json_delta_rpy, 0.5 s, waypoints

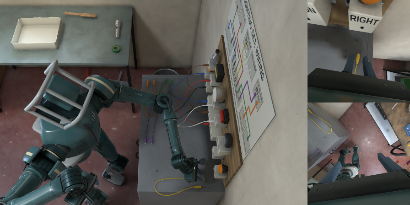R 322 -252 1340, 0 0 -100, 0 -100 0, 110. L 651 147 954, 54 20 -82, 36 -93 1, 25. Base. Camera 671 -365 2421, -26 46 -85, 88 47 -1

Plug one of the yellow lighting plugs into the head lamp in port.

{"right": {"position": {"x": -0.1, "y": 0.0, "z": 0.0}}, "left": {"position": {"x": 3.0, "y": 0.2, "z": -39.5}, "rotation": {"roll": 0.0, "pitch": 0.0, "yaw": 2.5}, "grip": 0.22}, "base": {"forward": 0.2, "left": 0.1, "turn_left": 0.0}}
